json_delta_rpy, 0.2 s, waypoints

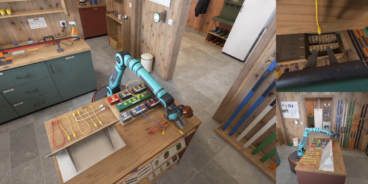R 914 432 94, 60 45 -66, -60 80 0, 32. Base. Camera 1442 -65 979, -71 20 -67, 23 97 4

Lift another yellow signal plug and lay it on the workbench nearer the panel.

{"arm": {"position": {"x": 1.8, "y": 0.5, "z": -4.7}, "rotation": {"roll": 0.1, "pitch": -0.1, "yaw": 0.0}}, "base": {"forward": 0.1, "left": 0.1, "turn_left": 0.0}}
